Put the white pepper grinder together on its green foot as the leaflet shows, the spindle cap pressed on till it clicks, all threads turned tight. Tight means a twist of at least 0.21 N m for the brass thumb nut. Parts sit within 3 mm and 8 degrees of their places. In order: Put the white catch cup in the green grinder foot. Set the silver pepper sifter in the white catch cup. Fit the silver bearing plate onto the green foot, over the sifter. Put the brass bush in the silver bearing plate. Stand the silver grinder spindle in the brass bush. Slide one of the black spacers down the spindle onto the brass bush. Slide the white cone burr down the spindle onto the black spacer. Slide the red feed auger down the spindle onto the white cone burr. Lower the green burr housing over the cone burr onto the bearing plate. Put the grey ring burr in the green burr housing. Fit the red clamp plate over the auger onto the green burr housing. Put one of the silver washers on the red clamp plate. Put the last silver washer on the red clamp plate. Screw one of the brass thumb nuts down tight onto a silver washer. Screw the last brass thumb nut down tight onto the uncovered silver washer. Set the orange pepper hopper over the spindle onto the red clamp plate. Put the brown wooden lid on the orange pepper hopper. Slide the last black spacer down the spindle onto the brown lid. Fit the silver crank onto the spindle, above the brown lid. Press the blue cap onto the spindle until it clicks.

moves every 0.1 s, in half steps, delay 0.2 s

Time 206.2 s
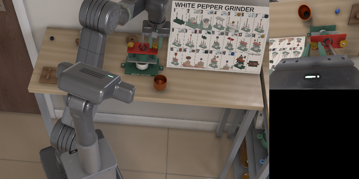C553 R524809541500600500401500516027e475705477

R498498498500608502500
R498498498500608500500
R498498498500608500500
R498498498502608500500
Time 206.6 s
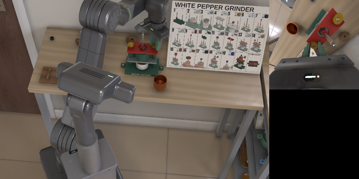C553 R524809541500600500446500584027e475705477

R498498498502608500500
R498498498500608500500
R498498498500608500500
R498498498502608500500
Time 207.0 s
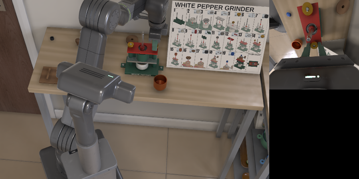C553 R524809541500600500525500597027e475705477

R498498498502608500500
R500498498502608500500
R500498498500608500500
R498498498500602500500
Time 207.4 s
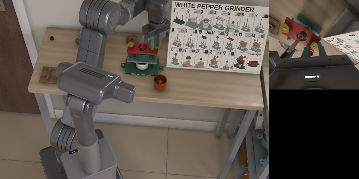C553 R524809542500600500589500546027e475705477

R498496498500562500500
R498496498500520500500
hold
hold
